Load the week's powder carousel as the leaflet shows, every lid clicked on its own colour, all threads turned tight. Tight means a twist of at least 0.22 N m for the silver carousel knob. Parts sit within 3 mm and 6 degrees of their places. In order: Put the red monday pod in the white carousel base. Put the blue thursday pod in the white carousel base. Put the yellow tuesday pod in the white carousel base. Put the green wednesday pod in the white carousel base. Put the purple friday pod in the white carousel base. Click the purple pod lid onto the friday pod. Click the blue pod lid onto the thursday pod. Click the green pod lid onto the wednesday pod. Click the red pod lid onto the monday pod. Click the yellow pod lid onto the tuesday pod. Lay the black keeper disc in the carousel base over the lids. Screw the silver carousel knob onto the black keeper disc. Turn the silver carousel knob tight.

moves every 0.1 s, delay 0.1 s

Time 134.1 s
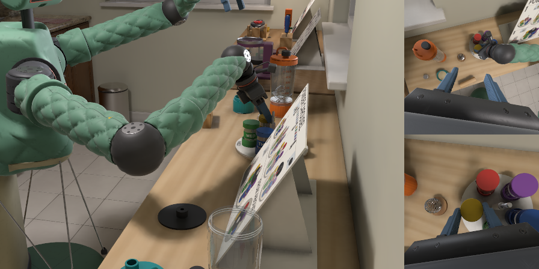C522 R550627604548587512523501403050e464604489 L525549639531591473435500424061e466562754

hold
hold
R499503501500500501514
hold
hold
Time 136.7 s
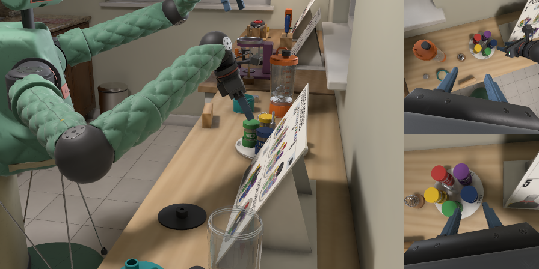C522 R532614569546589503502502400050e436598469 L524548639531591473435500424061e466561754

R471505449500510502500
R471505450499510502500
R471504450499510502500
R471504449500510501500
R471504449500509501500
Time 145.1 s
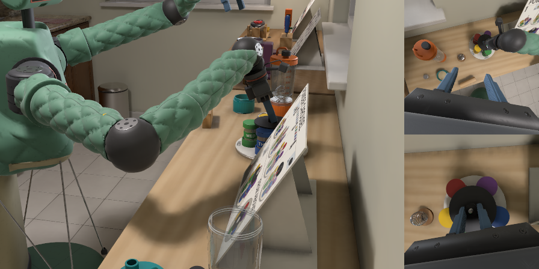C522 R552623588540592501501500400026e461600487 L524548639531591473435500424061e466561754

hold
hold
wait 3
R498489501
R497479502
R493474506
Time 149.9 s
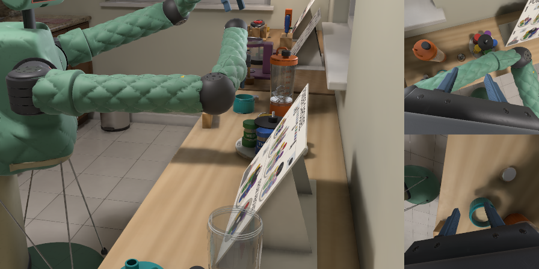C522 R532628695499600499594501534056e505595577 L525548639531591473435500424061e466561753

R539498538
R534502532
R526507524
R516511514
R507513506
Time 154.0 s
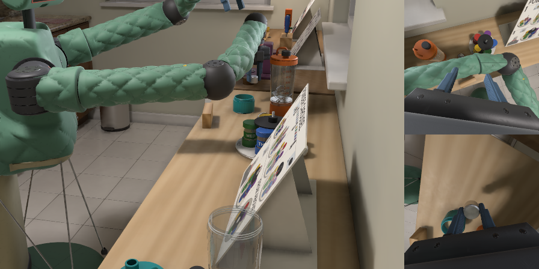C522 R547623706501600500590499543033e506591589 L524548639531591473435500424061e466561753

R485506467500489501500
R484508457500486501500
R486507448500483500500
R490503446500482500500
R493499445499481501500
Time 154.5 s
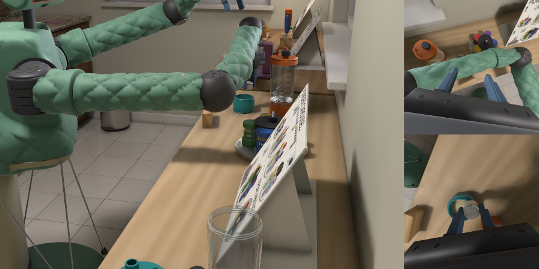C522 R541626687501600501578499562033e505594571 L525548639531591473435500424061e466561753

R496496447499480501500
R498494448500480500500
R500492449500481500500
R502490450499481500500
R503489451499481500500e486496464
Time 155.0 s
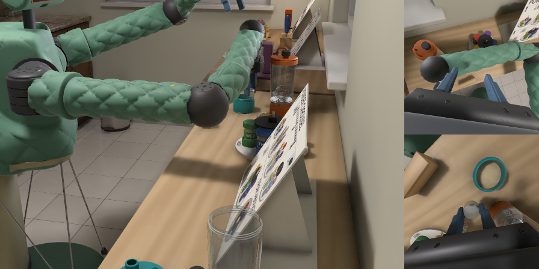C522 R541624657501600501549499587033e498596542 L524548638531591473435500424061e466561753

R504488451500481500500e483483462
R504486450500481500500e482485463
R505485449500481500500e482492466
R506485448499480500500
R507484448499481500500
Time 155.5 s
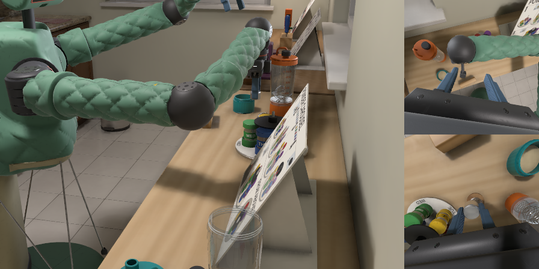C522 R544619634501600501521499598033e490590524 L524548639531591473435500424061e466561754

R507483447499482500500
R508482446500483500500
R508482448500484500500
R509482447499487500500
R509484449499491500500e483497479
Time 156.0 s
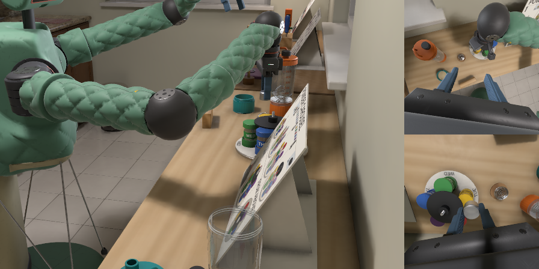C522 R548611606500600501490499599033e479589508 L524548638531591473435500424061e466561754

R507486455499495500500
R505490464
R502500480500500500500
R501507492
R499509500
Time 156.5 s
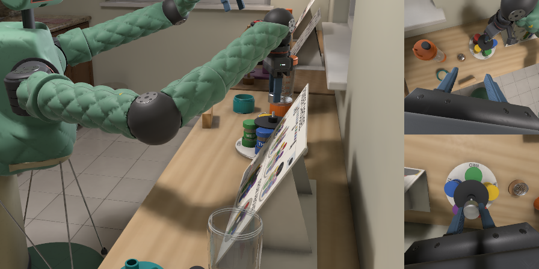C522 R552608588500600501483499599033e471588498 L524548639531591473435500424061e466561754

R499506502
hold
R498500501
hold
hold
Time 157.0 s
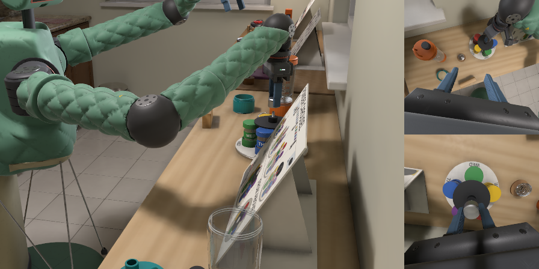C522 R552611588500600501484499599033e471590497 L524548639531591473435500424061e466561754

hold
hold
R499498501
R499498502
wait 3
R498502501
R498507501
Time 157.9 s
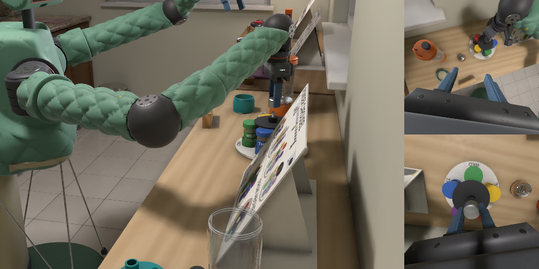C522 R552611588500600501484499599033e471590497 L524548639531591473435500424061e466561754

R499511501
R499512501
R499511501
R499509501
hold
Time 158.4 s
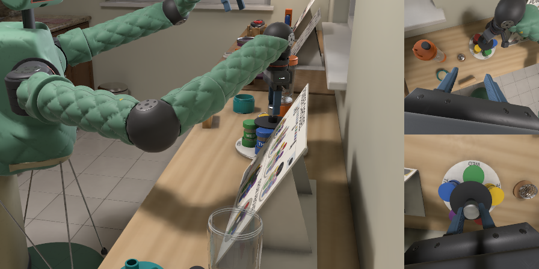C522 R552617588500600501484499599033e470592497 L525548638531591473435500424061e466561754

R498502501
hold
hold
R498502501500522500500
R498502501500543500500e502502502
R498502500500553500500
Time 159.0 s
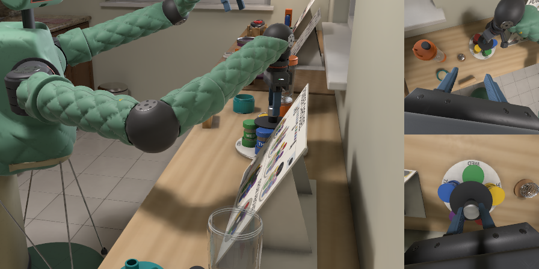C522 R552617588500600500494500600033e470593497 L524548639531591473435500424061e466561754

R498502500500555500500
R498502501500556500500e502501502
R498502501500556500500
R498502501500556500500
R498502501500555500500
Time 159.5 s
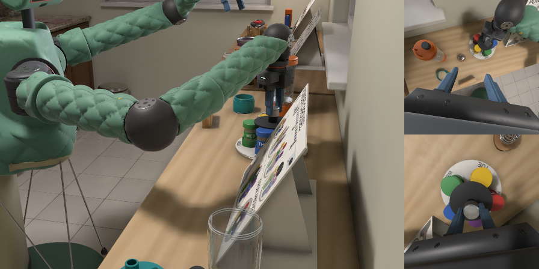C522 R552617588501600500584499555033e470592496 L524548638531591473435500424061e466561754

R498502501501555500500e502501502
R498502501501555500500
R498502501500556500500
R498502502500556500500e503502503
R498502502501556500500
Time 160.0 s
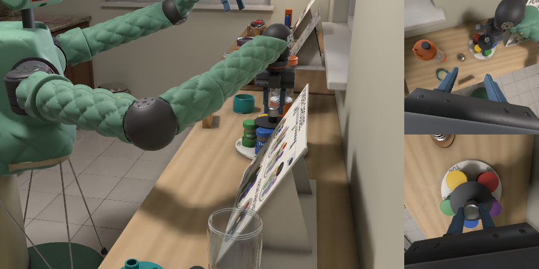C522 R552617588501600500596499472033e470591496 L524548639531591473435500424061e466561754

R498502502501556500500
R498502502500555500500e503501503
R498502502500556501500
R498502502501555500500
R499502502501555500500e503501503
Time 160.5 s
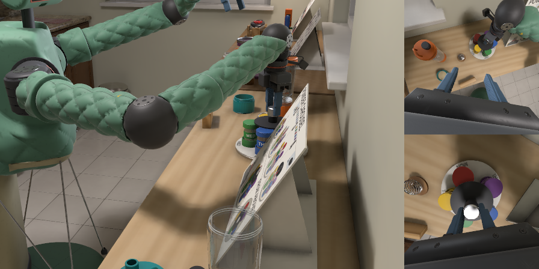C522 R551617588501600500530500405033e469590496 L524548639531591473435500424061e466561754

R499502502501556500500
R499502502501556500500
R499502502501556501500e503501503
R499502502501554501500
R499502502501556500500
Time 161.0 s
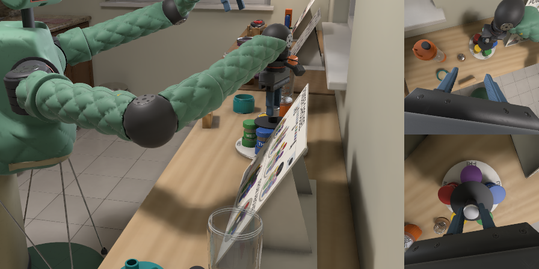C522 R551618588501600500439500421033e469589496 L524548639531591473435500424061e466561754

R499502501500556500500
R499502501501555500500e503499504
R499502501501552500500
R499502501500533500500
R499501501500515500500
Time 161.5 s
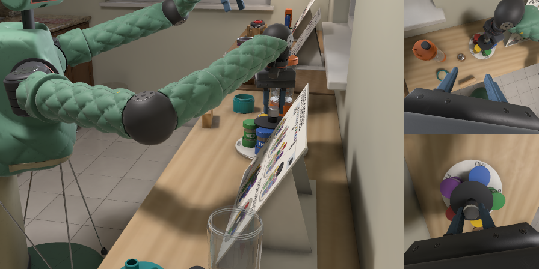C522 R552618589501600500400501504033e469588496 L524549639531591473435500424061e466562754

hold
hold
R498500501
R498498501500500500513
hold
hold
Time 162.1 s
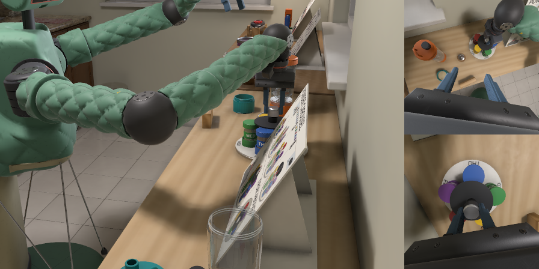C522 R552618589501600500401501517033e469588496 L525548639531591473435500424061e466561754

hold
R499498501500497500500
R499498501500479500500
R499498501500459500500
R499498500500449500500
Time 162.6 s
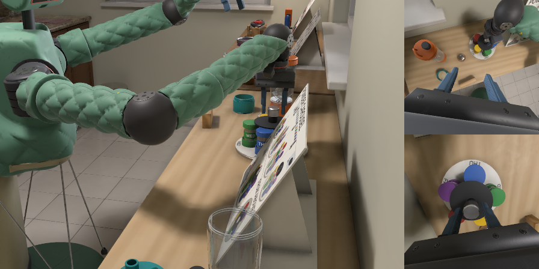C522 R552618589500600500400500506046e469588496 L524548639531591473435500424061e466561754

R499498500500446500500e504501504
R498498501499445499500
R498497501499447499500
R498498501500446500500
R499499500500446500500
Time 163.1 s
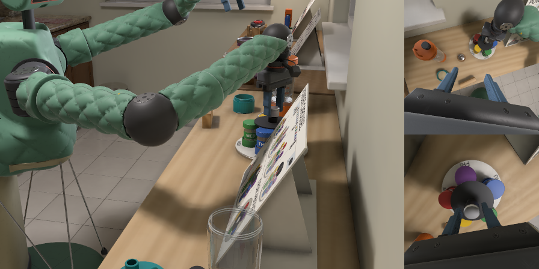C522 R552617589501600500436500423046e469589496 L524548639531591473435500424061e466561754

R499499501500445500500e504503504
R499498501500446500500
R499497501500446500500
R498499501500446499500
R499499501500445499500e503502503
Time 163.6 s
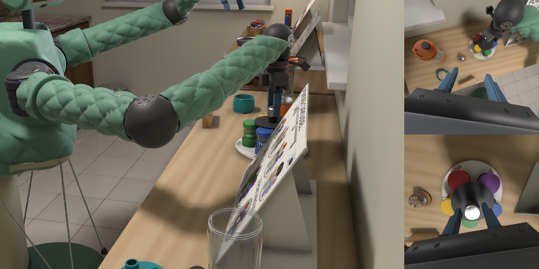C522 R552617588500600500535500406046e470590496 L524548639531591473435500424061e466561754

R499498500500447500500
R499497500499445500500
R498498501500446500500
R499498501500445500500
R499498500500447500500
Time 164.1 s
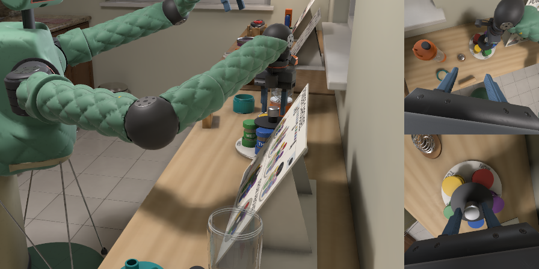C522 R552617588500600500597500474046e470591496 L525548639531591473435500424061e466561754

R498499501500446499500e503502503
R498499501500446499500
R499498501499446500500
R499498501499445500500
R499498501500447500500
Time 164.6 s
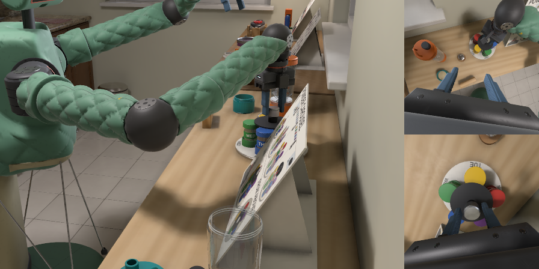C522 R552618588500600500582500558046e470592496 L524548639531591473435500424061e466561754

R498498500500446500500e503502503
R498498500500446500500
R499498500500446499500
R499498501500446499500
R499498501499450500500e504503504
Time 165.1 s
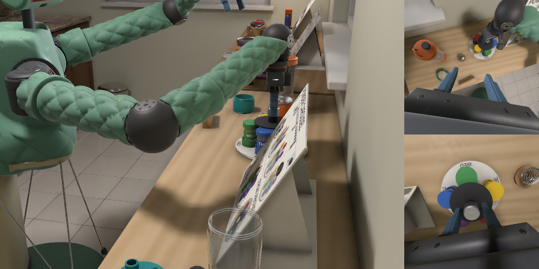C522 R552618588500600501501499600046e470593496 L524548639531591473435500424061e466561754

R499498501499466500500
R499498501
R498499501500498500500
R498498501500500500460
R499498500500500500460
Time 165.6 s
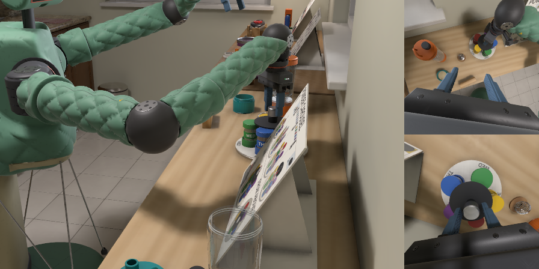C522 R552618588500600500454500589046e470593496 L524548639531591473435500424061e466561754

R499498501500500500460
R499499501500500500467
R498499501500504500500
R498499501500522500500
R498500501500541500500
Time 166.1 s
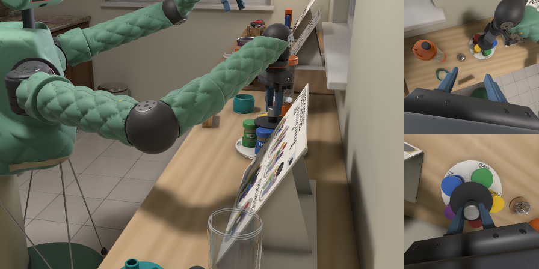C522 R552617588500600500456500590033e470593496 L524548639531591473435500424061e466561754

R498500501500552500500e503501503
R499500501500554500500
R499501501500554500500
R499501501501555500500e503502503
R498501501501554500500 Le503506495
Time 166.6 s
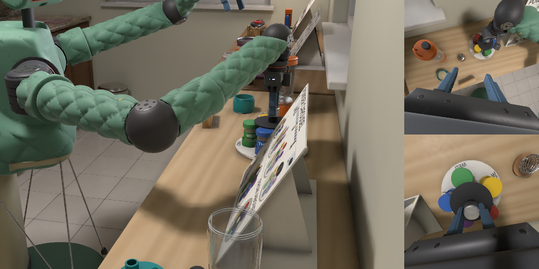C522 R552617588501600500537500593033e470593496 L524548639531591473435500424061e466561754

R498501501501555500500e502500502
R498501501501555500500
R498501501501554500500
R498501501501555500500
R499501501500554500500e503499504
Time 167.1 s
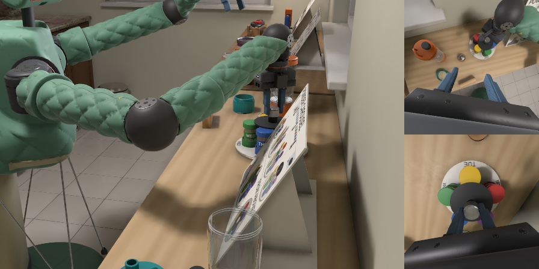C522 R552618588500600500597500523033e470591496 L524548639531591473435500424061e466561754

R498501501500554500500
R498501501500554500500
R498501501500556500500
R498501501500555500500
R498501501501555500500e503499503
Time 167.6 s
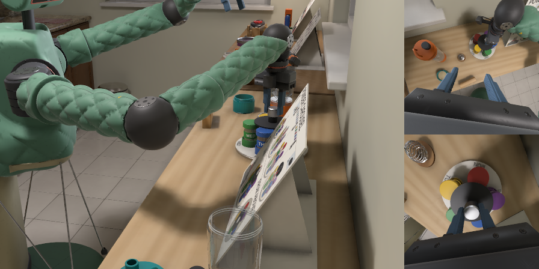C522 R552618588500600500568500427033e470591496 L524548638531591473435500424061e466562753

R498501501501554500500
R498501501500554500500
R498501501500555500500
R498501501501554500500
R498501501501554500500e503501503
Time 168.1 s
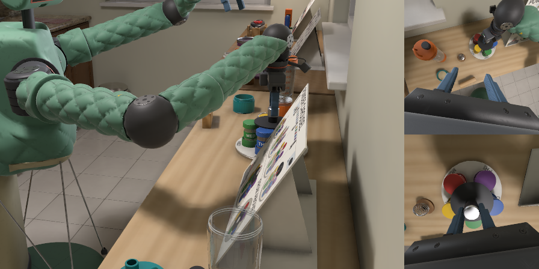C522 R552618588501600500480500402033e470590496 L525548639531591473435500424061e466561754

R498501501501554500500
R498501501501554500500
R498501501501554500500e503501503
R498501501501555500500
R498501501501554500500
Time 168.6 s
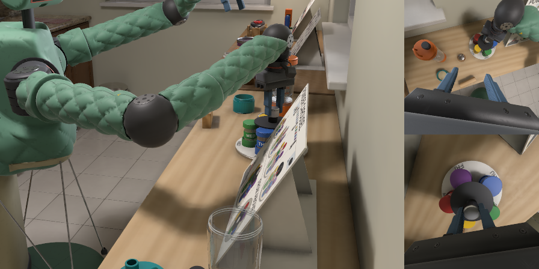C522 R552618588501600500413500452033e469589496 L524548639531591473435500424061e466561754

R498501501501551500500e503501503
R498501501500534500500
R498500501500513500500
hold
hold
